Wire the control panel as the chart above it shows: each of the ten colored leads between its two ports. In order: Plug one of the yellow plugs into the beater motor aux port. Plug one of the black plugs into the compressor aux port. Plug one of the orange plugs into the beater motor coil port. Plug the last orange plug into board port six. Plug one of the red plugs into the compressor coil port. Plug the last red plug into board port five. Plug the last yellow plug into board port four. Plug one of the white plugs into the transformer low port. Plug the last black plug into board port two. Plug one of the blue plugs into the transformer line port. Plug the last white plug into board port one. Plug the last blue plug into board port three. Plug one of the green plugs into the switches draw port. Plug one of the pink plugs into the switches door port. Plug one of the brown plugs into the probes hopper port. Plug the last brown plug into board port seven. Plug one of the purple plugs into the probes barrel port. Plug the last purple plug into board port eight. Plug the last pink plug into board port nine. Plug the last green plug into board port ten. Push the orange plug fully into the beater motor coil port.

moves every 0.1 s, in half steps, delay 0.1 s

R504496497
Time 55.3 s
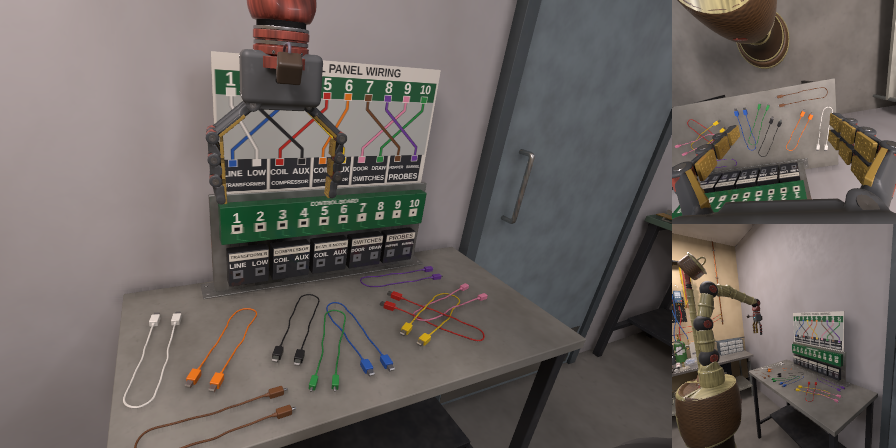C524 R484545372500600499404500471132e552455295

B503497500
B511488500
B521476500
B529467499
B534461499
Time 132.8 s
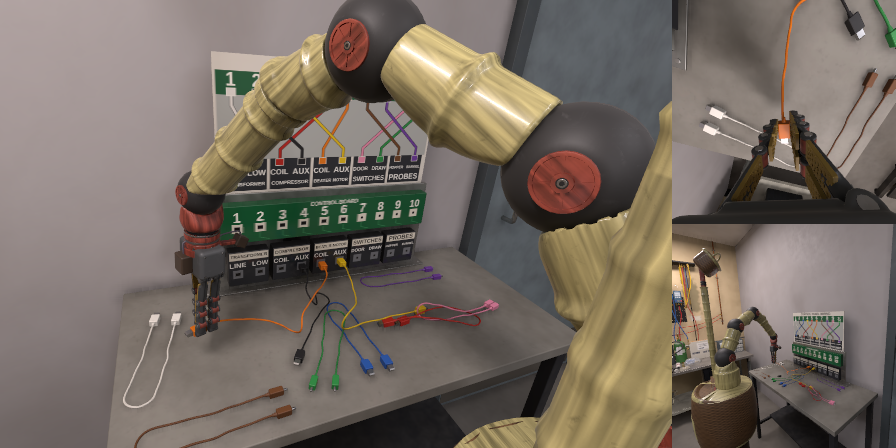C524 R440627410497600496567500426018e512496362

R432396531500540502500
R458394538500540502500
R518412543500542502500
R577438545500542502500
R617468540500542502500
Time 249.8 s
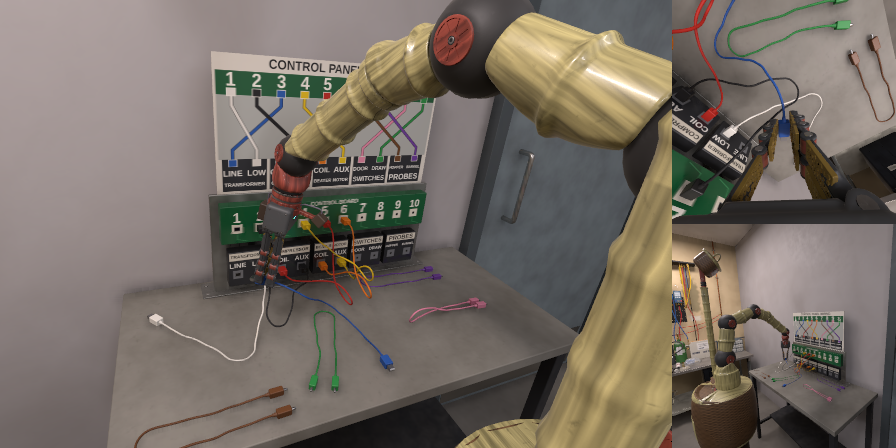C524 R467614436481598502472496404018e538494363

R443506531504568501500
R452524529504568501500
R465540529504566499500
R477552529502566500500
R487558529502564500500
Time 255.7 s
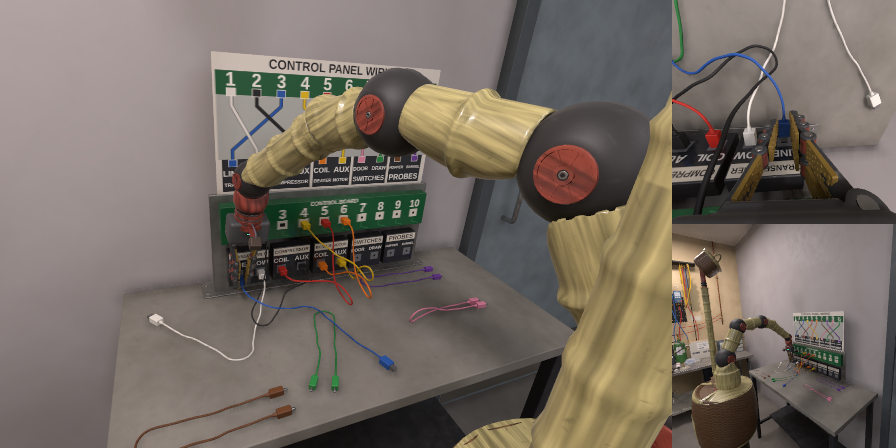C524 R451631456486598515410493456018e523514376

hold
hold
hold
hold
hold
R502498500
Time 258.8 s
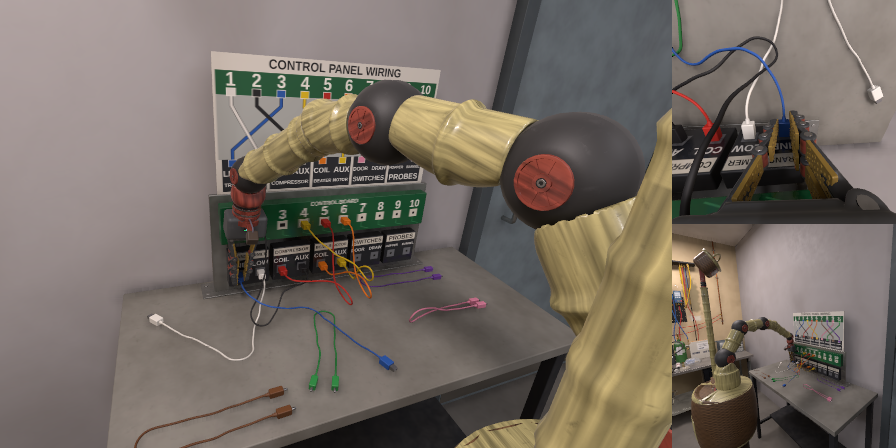C524 R449631460488599511410494457018e521518380

hold
hold
R502498500500500500510
R502498500498500500509
R502498500
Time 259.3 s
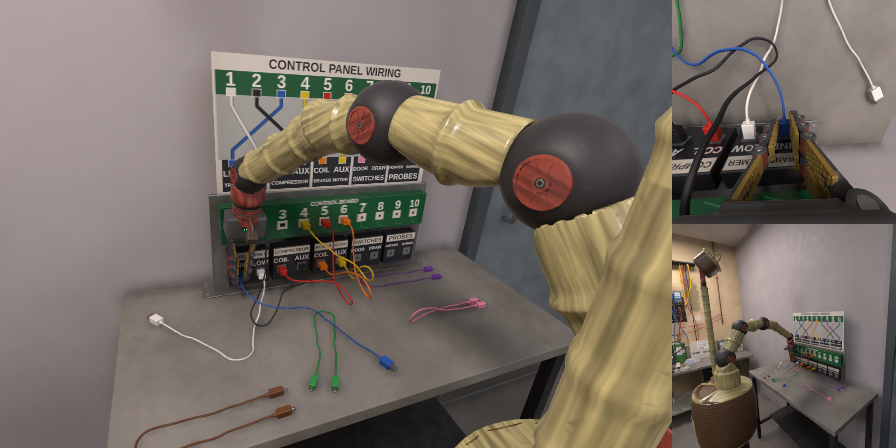C524 R449631460488599511410494457017e521518380

hold
hold
hold
R502494500
R505488493
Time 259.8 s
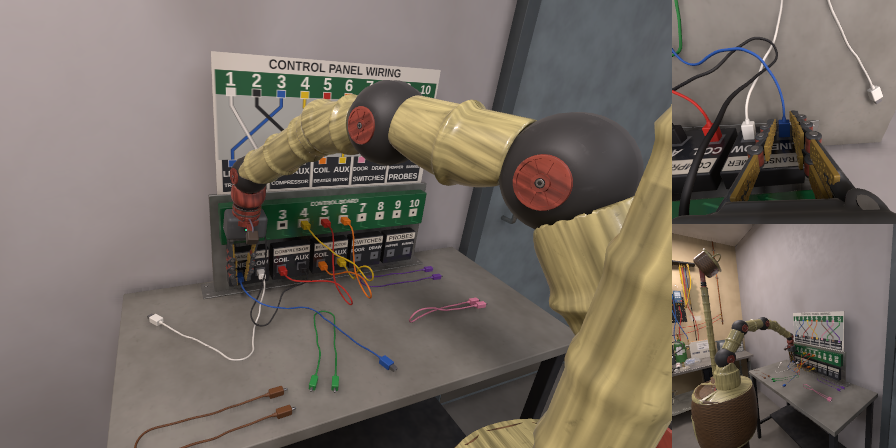C524 R449631460488599511410494457026e521518380

R505476483500498500500
R495464460500490498500
R475458442499482496503
R441472433497470494500
R413492437497462492500
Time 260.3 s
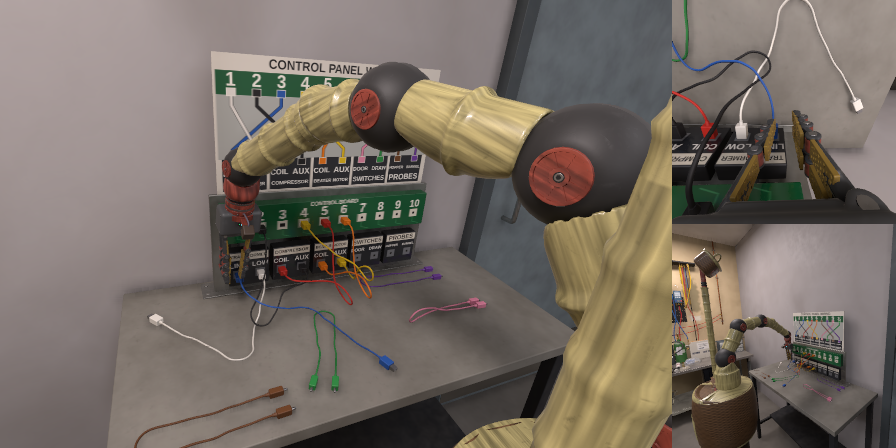C524 R445624452488599510414495449027e521513376

R398512443497458492500
R395518450497458492500
R398522454497458494500
R404524454499460494500
R422528461499468496500
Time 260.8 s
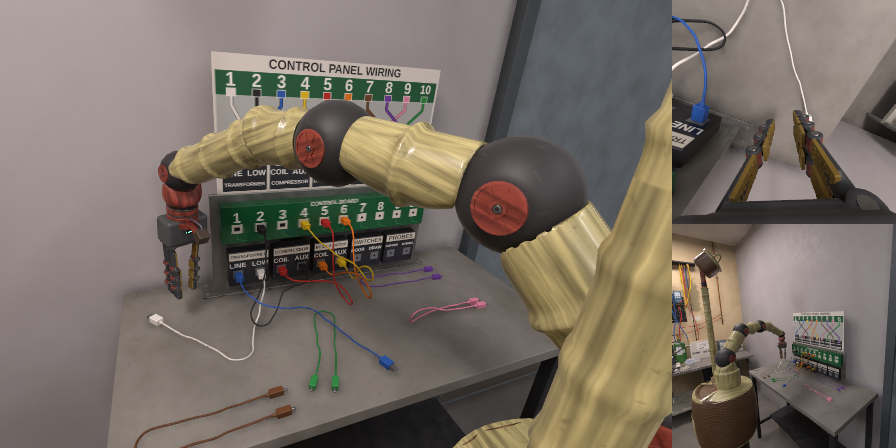C524 R416630437494600503441499419030e501529373

R444528472500480498500
R471526485500490502500
R488520492
R499510496500498502500
R501502496
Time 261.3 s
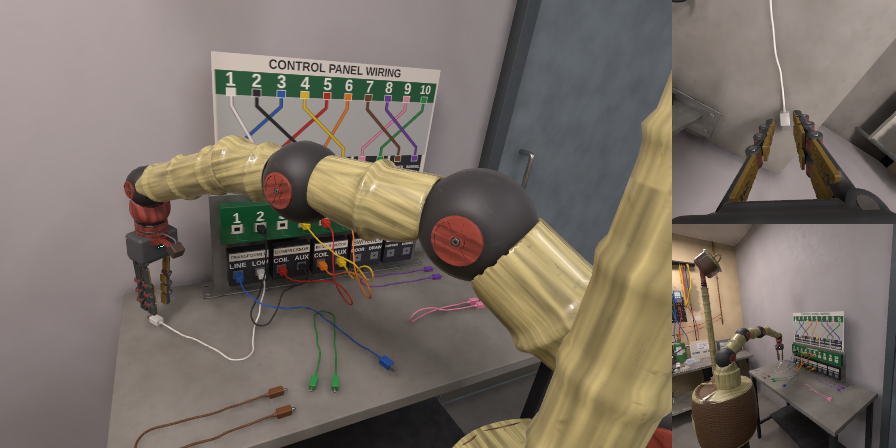C524 R407636433494600502450499414030e495538373

R502498498
hold
hold
hold
hold
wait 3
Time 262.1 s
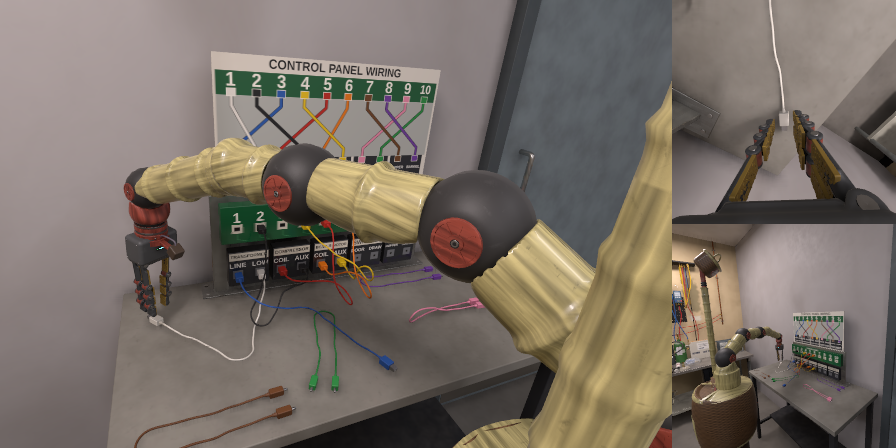C524 R407637433494600502450499413030e495539373

R506498497
R506502497
R506510497502500502500
R506518497
R507526495
R506528497
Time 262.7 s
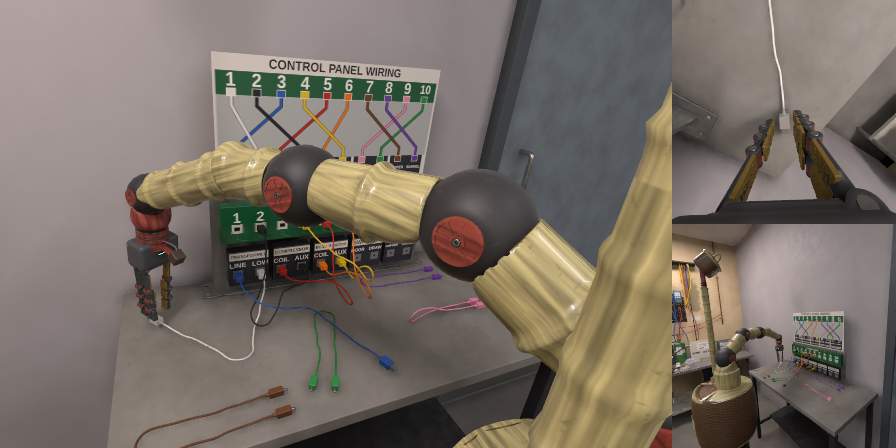C524 R408641433494600503450500413030e495540373

R506526497
R504518497502500502500
R504508497
R504502497500500500470
R504498497500500500500
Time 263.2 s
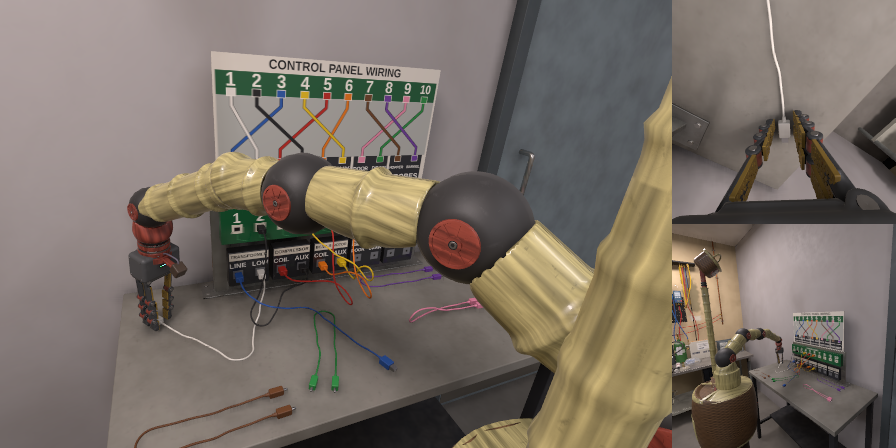C524 R408646433493600504450500413030e495542373

hold
R504496497
hold
hold
hold
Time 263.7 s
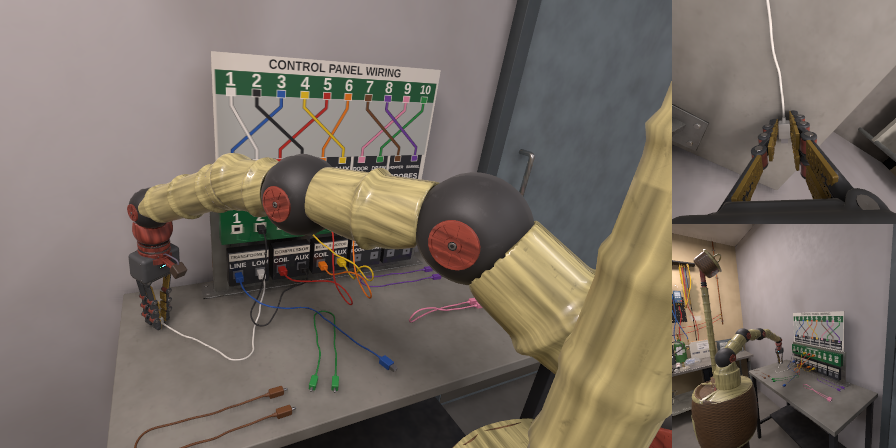C524 R408647433494600504450500413018e495543373

hold
hold
hold
R504494497
R506482499
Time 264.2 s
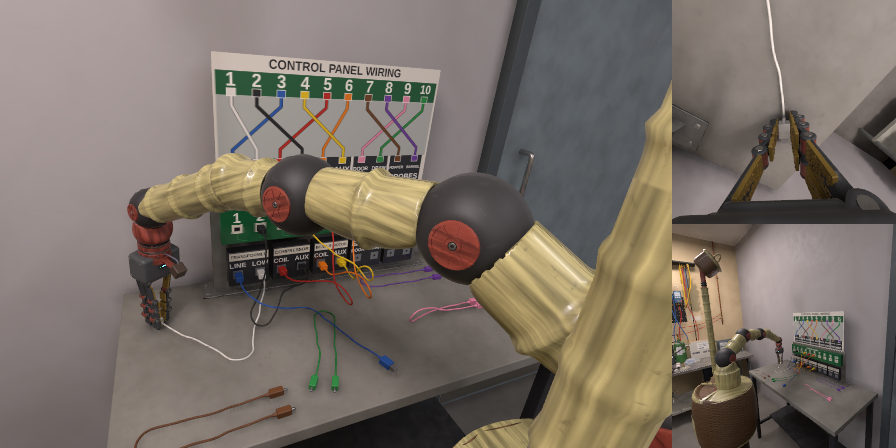C524 R408647433494600504450500413017e495543373

R508466499
R520436500
R535412500e518454499
R557394500500502500500e535428494
R579394498500508498500e546420494
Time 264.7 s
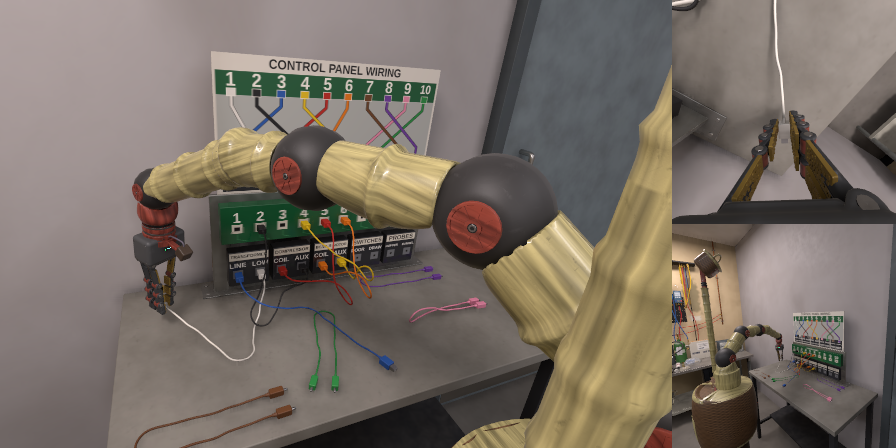C524 R412633434493600505450500413017e498533371

R591402500498524498500
R594414501498540498500
R592424512498548498500
R591426528498552498500
R584432550498552498500
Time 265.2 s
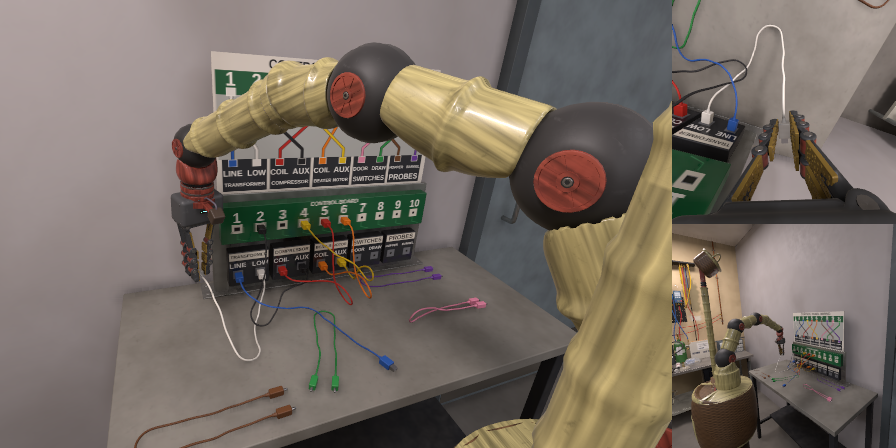C524 R437609436494600506424499435017e517505367

R577442565500550498500
R559458567500538498500
R539470558500524498500
R524482542
R516486530502506500500
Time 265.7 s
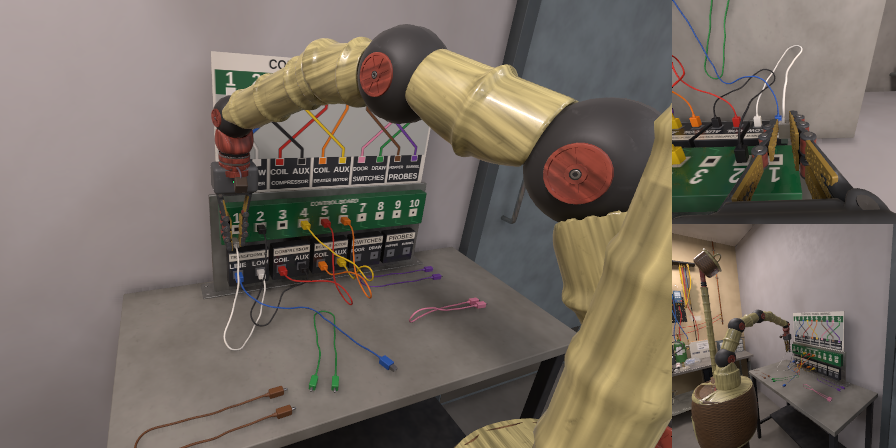C524 R450600451497600506409500459017e522503373

R511490516
R508490509
R507492505
hold
hold
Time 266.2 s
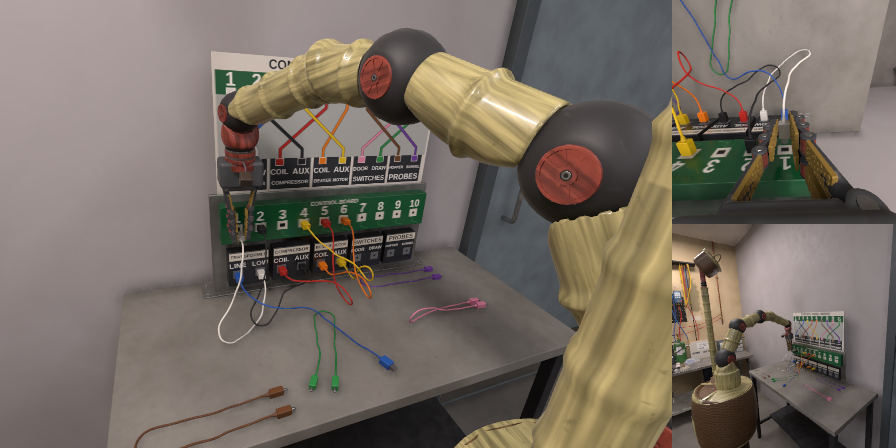C524 R451599454497600507408500460017e523504374

hold
hold
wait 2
R502496502
R499496506502498502500
R498496511
